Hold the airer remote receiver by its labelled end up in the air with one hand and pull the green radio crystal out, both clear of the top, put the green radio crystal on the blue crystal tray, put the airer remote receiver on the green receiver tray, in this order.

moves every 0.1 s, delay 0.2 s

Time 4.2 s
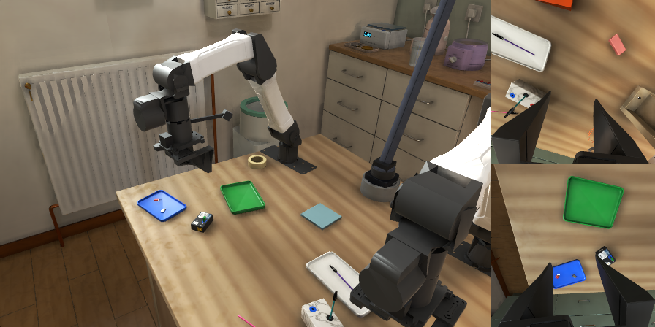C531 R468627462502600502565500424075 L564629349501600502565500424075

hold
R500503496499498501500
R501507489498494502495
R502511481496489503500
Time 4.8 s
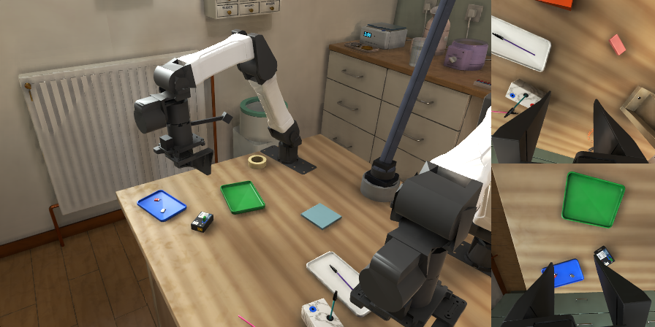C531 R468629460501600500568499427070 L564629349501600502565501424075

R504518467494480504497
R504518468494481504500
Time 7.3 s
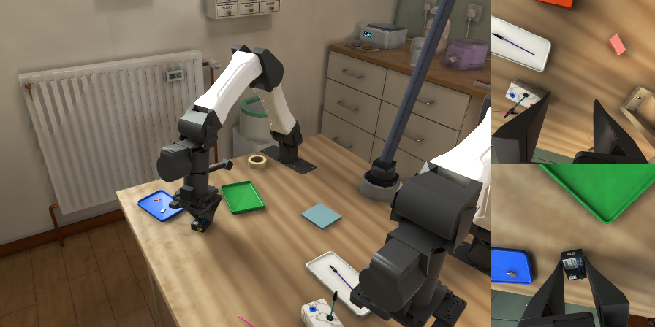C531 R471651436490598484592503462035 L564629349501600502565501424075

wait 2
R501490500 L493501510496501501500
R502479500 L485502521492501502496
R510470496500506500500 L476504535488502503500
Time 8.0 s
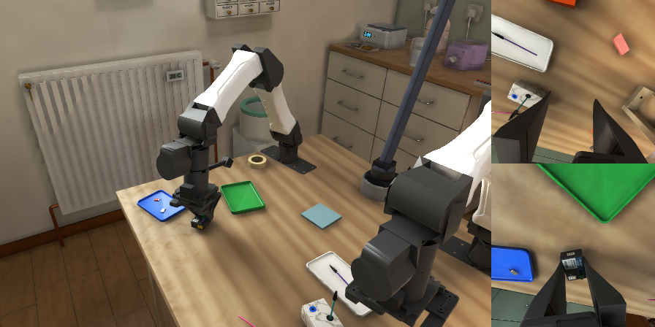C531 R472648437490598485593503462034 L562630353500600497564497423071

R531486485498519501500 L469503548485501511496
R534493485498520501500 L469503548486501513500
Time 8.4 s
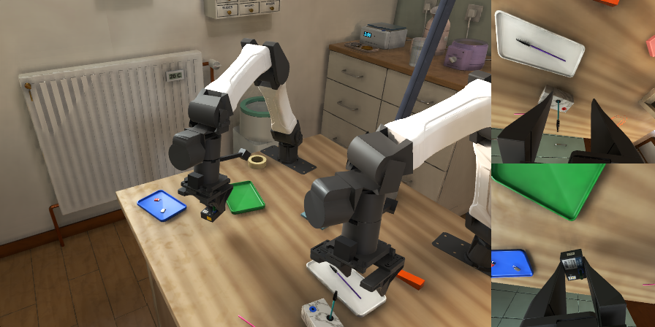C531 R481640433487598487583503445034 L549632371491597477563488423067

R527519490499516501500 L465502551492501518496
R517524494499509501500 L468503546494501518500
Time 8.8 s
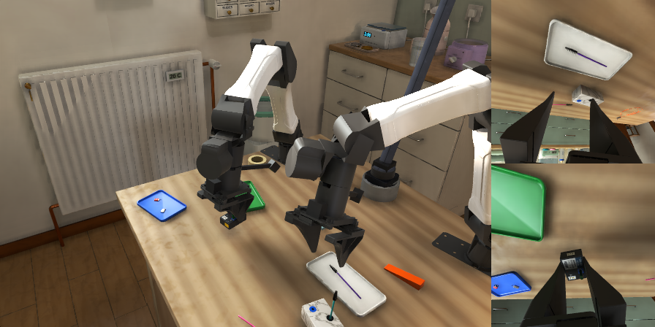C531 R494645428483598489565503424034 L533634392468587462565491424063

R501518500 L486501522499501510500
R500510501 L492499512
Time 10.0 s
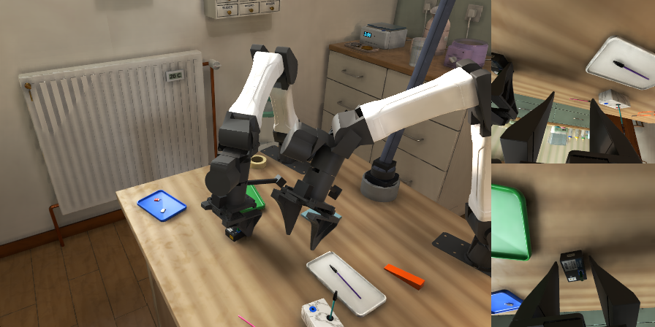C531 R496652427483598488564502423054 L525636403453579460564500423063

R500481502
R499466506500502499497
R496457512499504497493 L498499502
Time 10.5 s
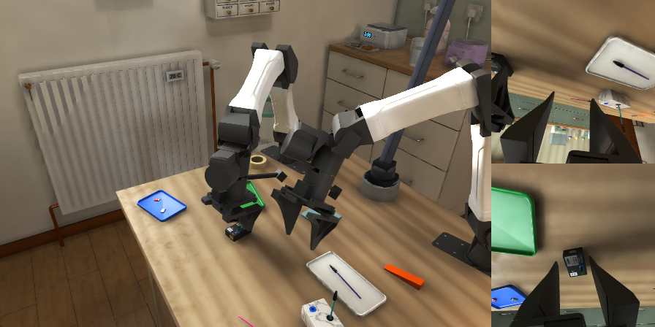C531 R496646429484598490564503423051 L525636403453579460564500423063

R490483539499514488500 L475506528500499500500
R491485541498515487495 L470510536
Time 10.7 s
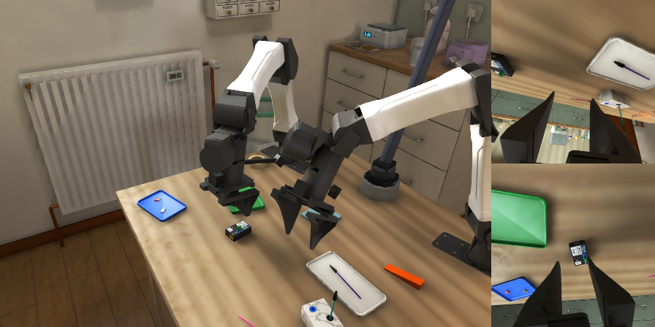C531 R494639432488599490560500420047 L524636404453579460564500424063

R492484542497515487500 L467512542
R492485542496514488496 L469511541
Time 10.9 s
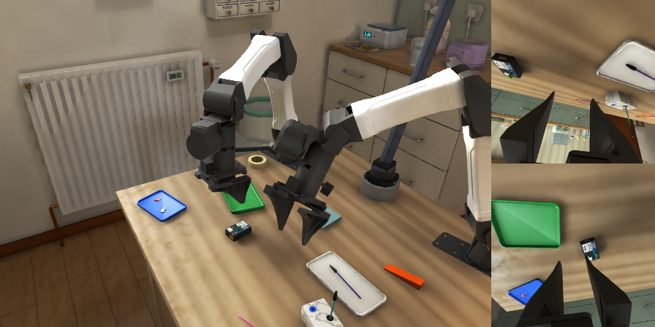C531 R492635440495599491552495415042 L520636409453579460565500424063

R492485542496514488500 L471510538
R491485541495514489496 L475509533
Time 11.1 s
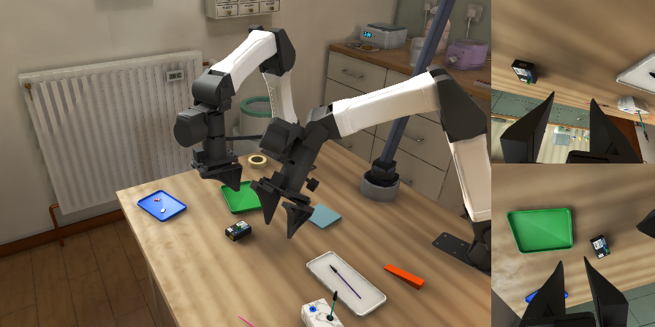C531 R490633448502599489542489410037 L513639417453579460565500424063

R493487536495513490500 L482508524
R494489530495511492500 L487506517
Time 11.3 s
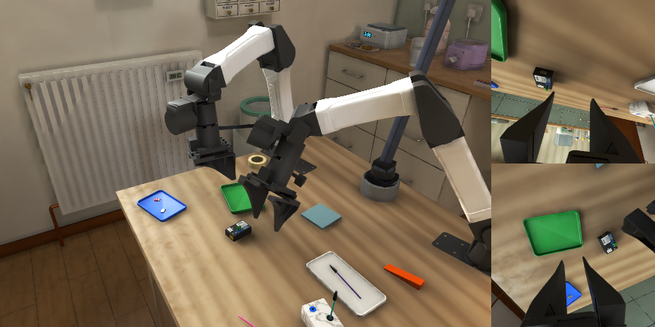C531 R488630456509599486532484407033 L507640425453579460565501424063

R496492523496508494500 L493505509
R497494516497506496500 L497503504
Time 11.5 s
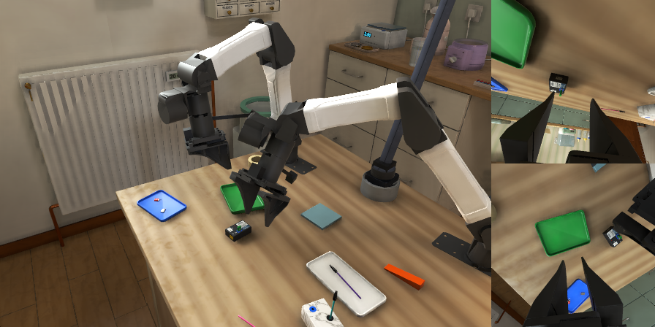C531 R486627463514597482522479405029 L502641430453579460565500424063

R499496509
R500498503499501499500
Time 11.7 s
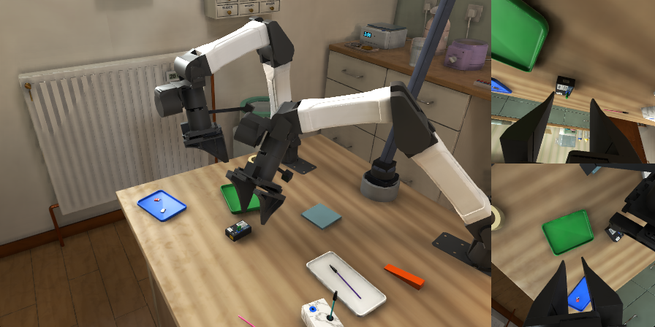C531 R485626468517596478516476404029 L501642432453579460565500424063

hold
hold
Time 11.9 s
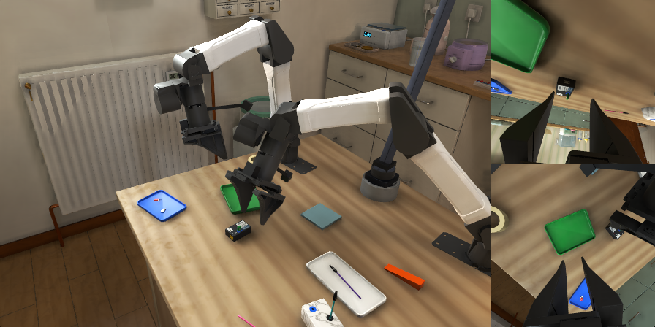C531 R484625470518596477513474404029 L501642432453579460565500424063

hold
L496506502499502501495
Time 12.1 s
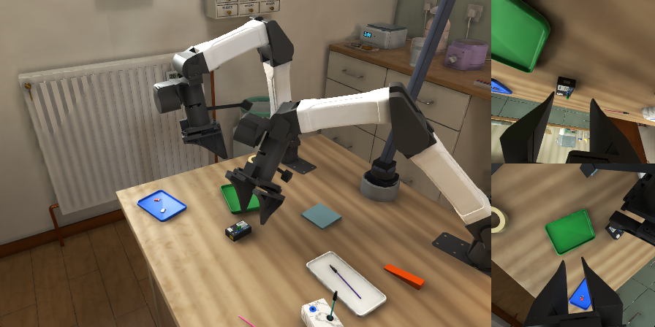C531 R484625470518595477512474404029 L501642432453579460565500424063

L491510504499504502490
L489515503499505502500
L490518500499504501497
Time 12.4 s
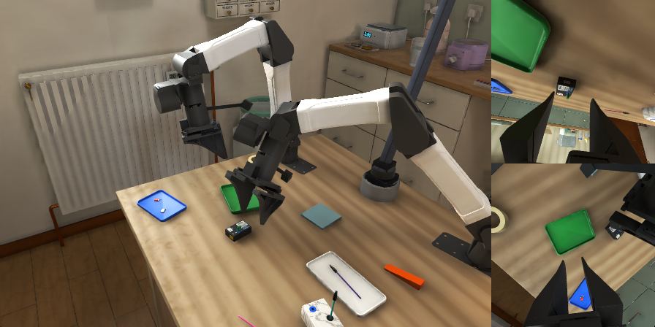C531 R484625470518595477513474404029 L500642432453579460564500424063

L492518500
L494515498
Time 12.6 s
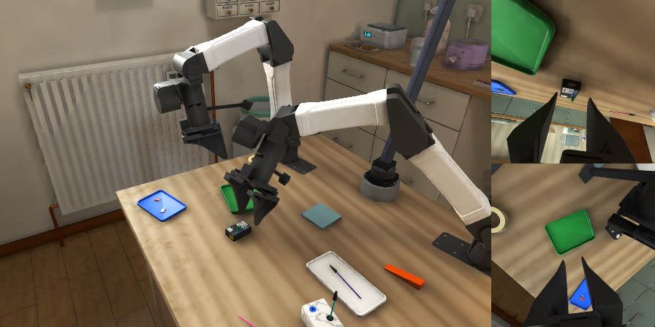C531 R484625470518595477512474404029 L497645432449577462562501421050

L496509497
L498504498500500500500
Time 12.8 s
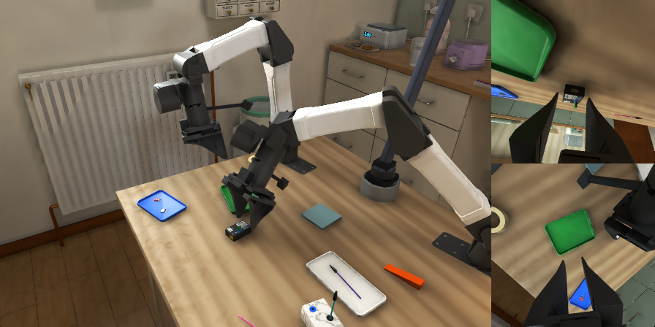C531 R484625470518595477512474404029 L496648432449577462560501420050

hold
L499502498500500500460
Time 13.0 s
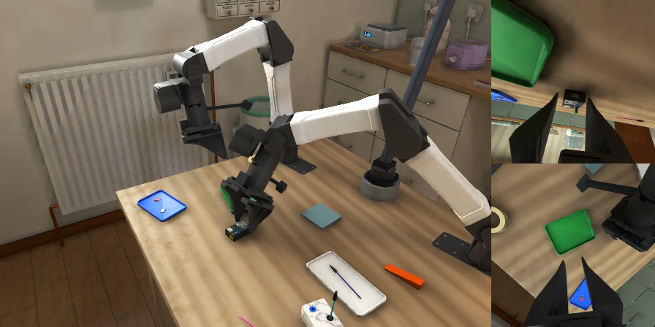C531 R484625470518595477513474404029 L495649432449577462560501420050

L500502498500500500460
L500502499500500500463
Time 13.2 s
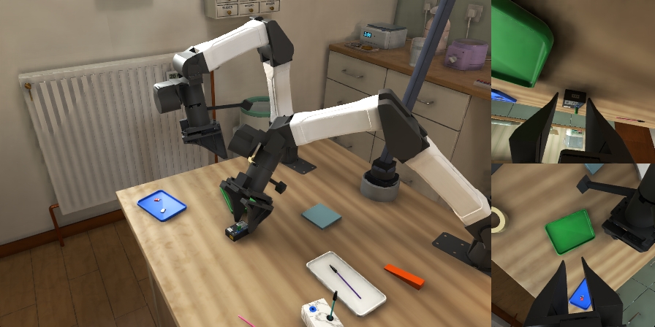C531 R484625470518595477512474404029 L495649432448577462560501420050

hold
hold
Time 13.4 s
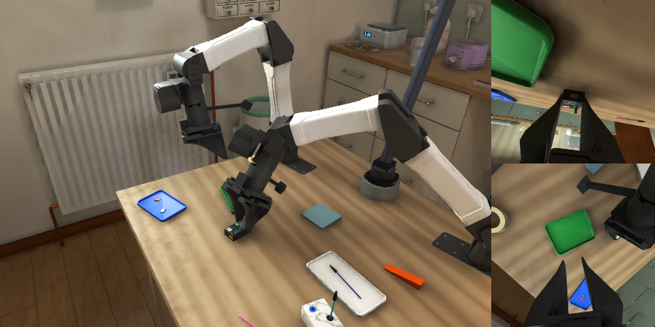C531 R484625470518595477512474404029 L495649432448577462560501420034

hold
L501489499
L501477498500502499500
L504467496500507498500
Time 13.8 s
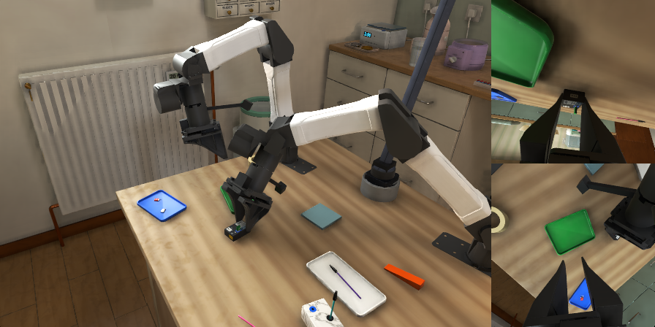C531 R484625470518595477512474404029 L495649432448577462560501420034

L507464497501513498500
L509469495501517499500
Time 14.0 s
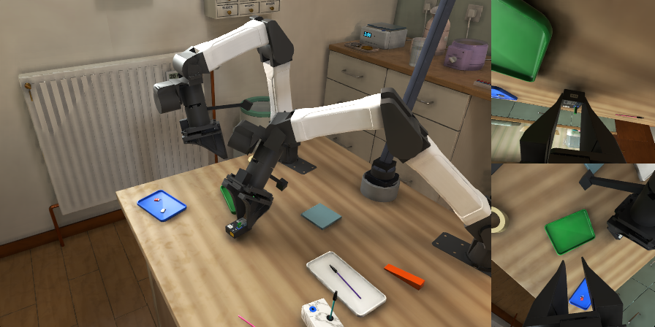C531 R484625470518595477512474404029 L495645431449578463559500419034

L511478494501519499500
L513486493500521499500
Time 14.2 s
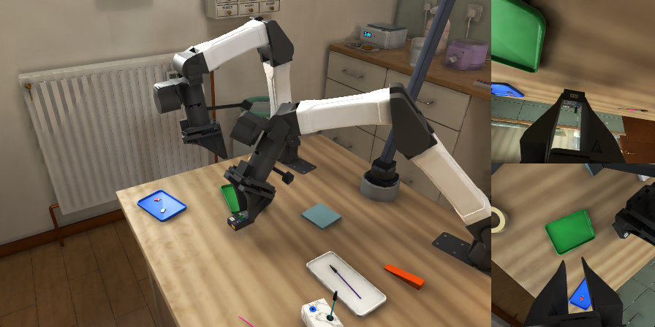C531 R484625470518595477512474404029 L497639431447579469550499414034

R501499499499501499500 L513489494499521500500
R505496493498504498500 L513489494498521501500
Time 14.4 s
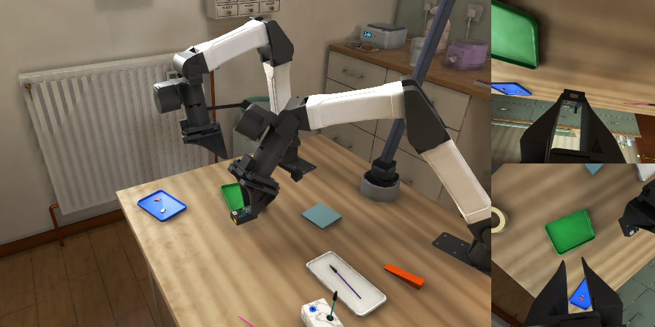C531 R484625470518595477512474404029 L500636430444580476538499408034

R510494484498507496500 L512488495498521502500
R515491474497510493500 L512487495498521503500
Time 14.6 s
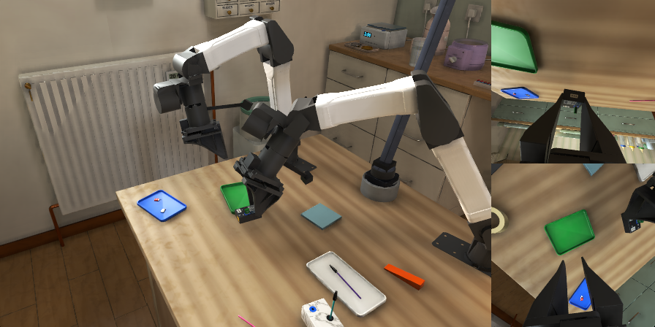C531 R484625470519595476512473404029 L502634429442579483525498403034

R520489464497512491500 L512487494498520505500
R523487459497514490500 L512488494497520506500
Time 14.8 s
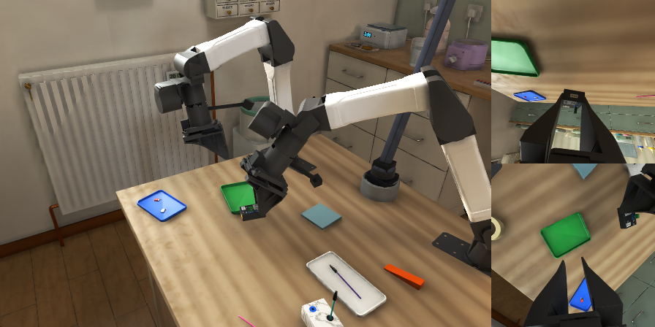C531 R487624466520594473505472404029 L505632428439579491510497401034

R524487458497514489500 L511488494497520506500
R524487459497513488500 L510488495496520506500
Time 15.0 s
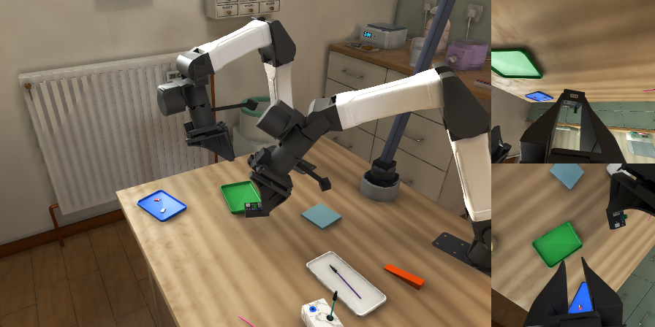C531 R491621459524592470495470405029 L507630427436577498497495400034

R524486458498513487500 L510488495496520507500
R523486458500512486500 L511489495495519508500
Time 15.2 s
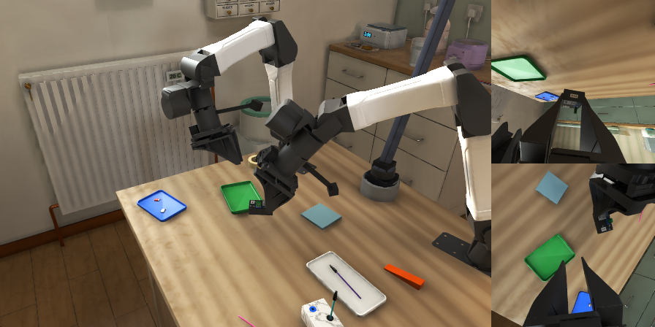C531 R496619451528590466484469406029 L509629426434575505483492402034

R523488458501511485500 L512489494495519509500
R520489462501510486500 L511490494495517509500
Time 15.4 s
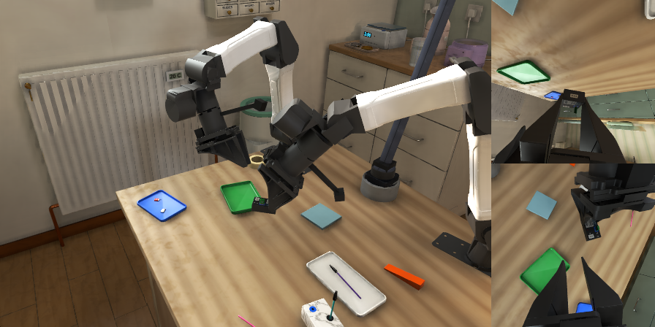C531 R502616441534586462470471409029 L512626424431571513468487406034

R518490468501508488500 L509491495496515508500
R513492476501506491500 L506492496497511507500
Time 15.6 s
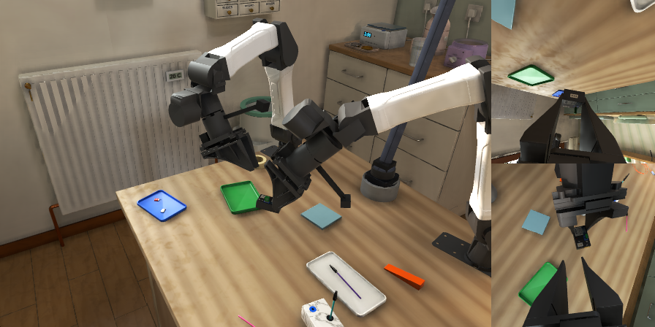C531 R506614433539583460461475411029 L515625423429568519458481411034

R509494484501503494500 L504493497498508505500
R505497491501502496500 L502495498499504504500
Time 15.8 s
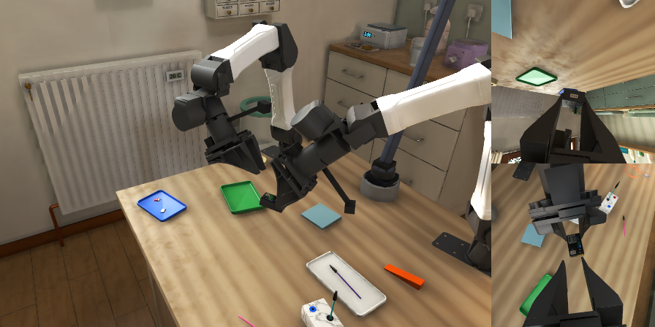C531 R508612429542581459457478412029 L516624423429566523452478415034

hold
hold
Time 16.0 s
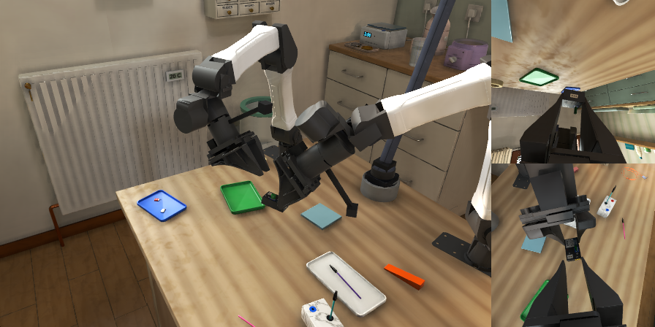C531 R510611427544580459455480413029 L517623422428565525449476417034

hold
hold
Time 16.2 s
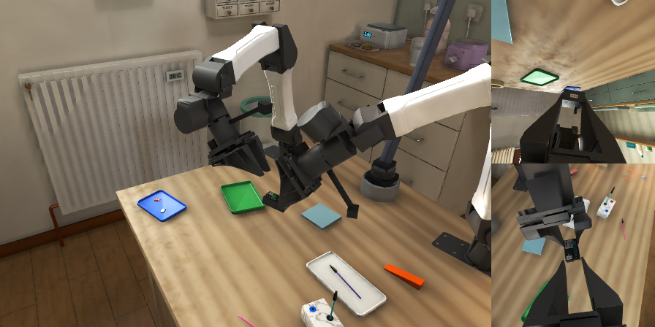C531 R510611426545579459454481413029 L517623422428565525449475417034

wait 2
R505509494499499499496
R510517489498499499493
R513523487498499498500
R512523488
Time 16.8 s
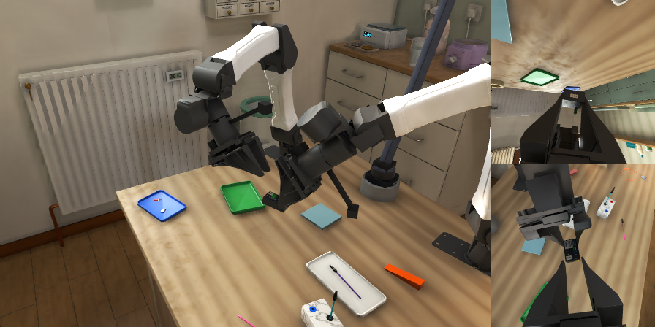C531 R510612426545579458454480413027 L517623422428565525449475417034

R510519490
R508514493
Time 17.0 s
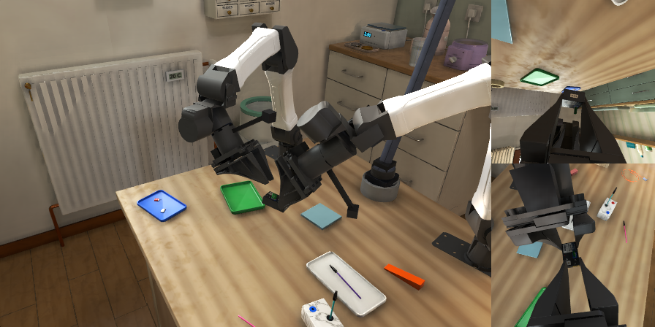C531 R513616423546578457454479413022 L517623422428565525449475417034

R505508496
hold
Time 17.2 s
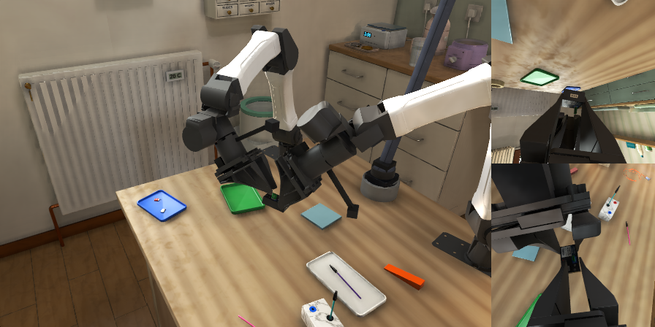C531 R515620421546578457454479413022 L517623422428565525449475417034

hold
R501503500500500499478
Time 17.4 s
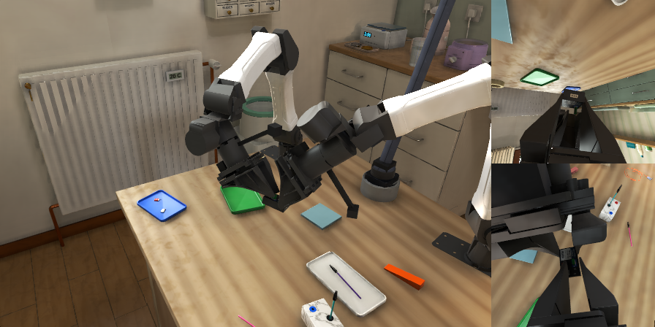C531 R516621420546578457454479413022 L517623422428565525449475417034

hold
hold
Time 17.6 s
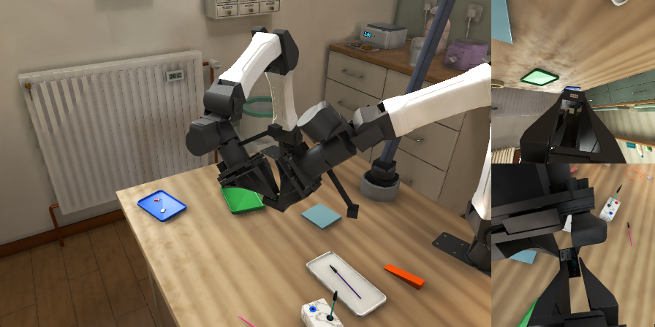C531 R516621420546578457454479414022 L517623422428565525449475417034

hold
hold
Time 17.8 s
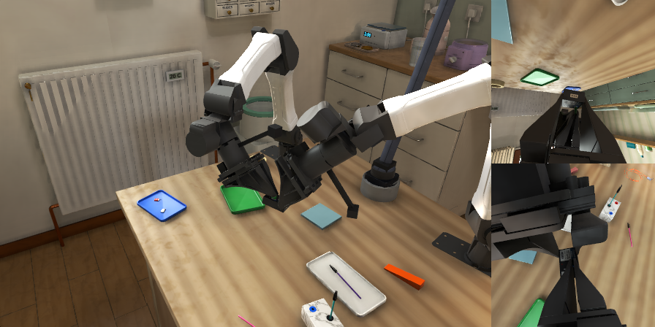C531 R515622420546577456454479414004 L517624422428565525449475418034

hold
R502497501 L498498500
R503491502 L497501499
R503486502 L496504498
R504481502 L496507499
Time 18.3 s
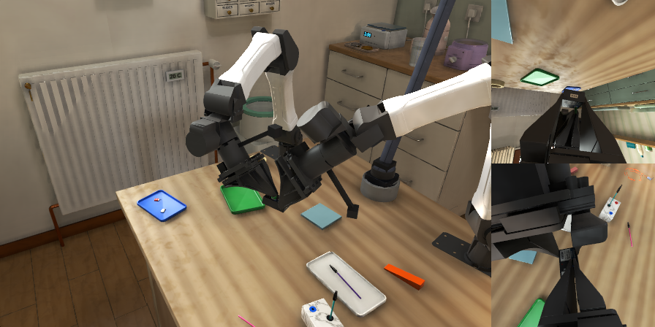C531 R516622420546578457454479414003 L517624422428564525449475418034

R506477502 L497510498
R507473503 L498514497
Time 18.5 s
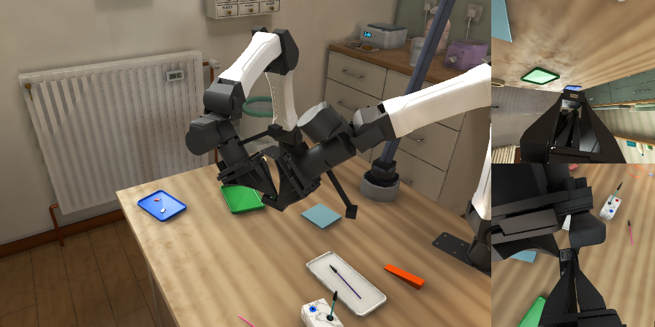C531 R515621421545579458454480413003 L516623423427563526449475418034

R507470504 L500518496
R507470504 L501521495498499496500
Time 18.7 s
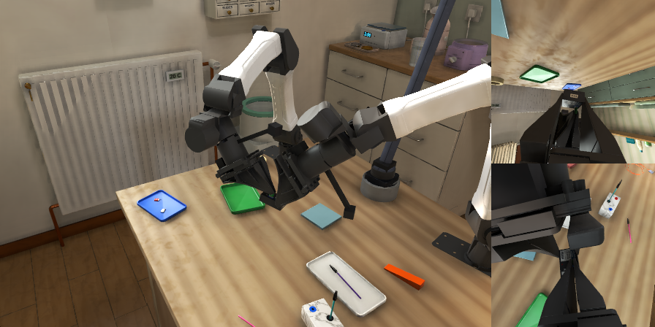C531 R514620421543580459454480413003 L515623423426561527449475418034

R505481503
R503492502
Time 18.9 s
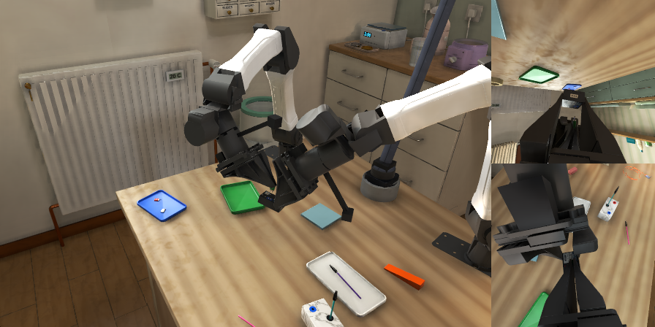C531 R515615422545579458454480414003 L515626423426562527449475418034

hold
hold
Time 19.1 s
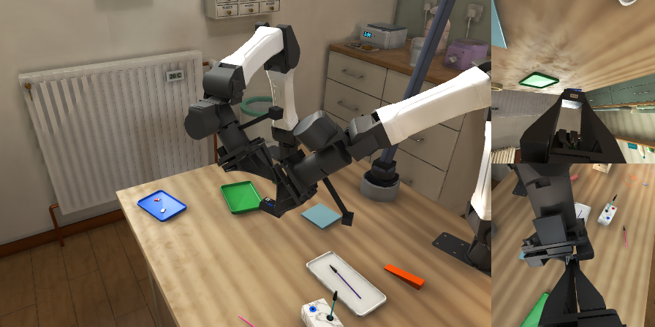C531 R515612422546578457454480413003 L515628423428564526448476418034

R492493505499500500500
R482490511499500501500
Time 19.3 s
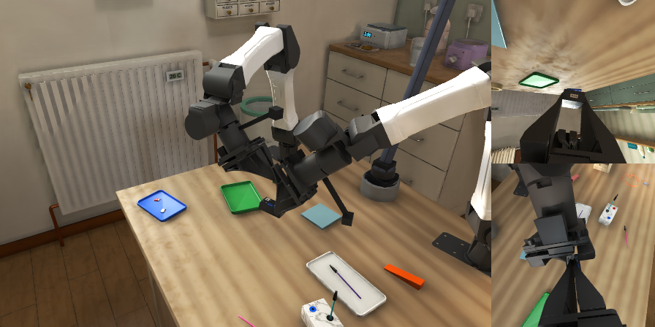C531 R515612422546578458454480413003 L515628423428564526449475418034

R470494517499500505500
R464503520501500509500
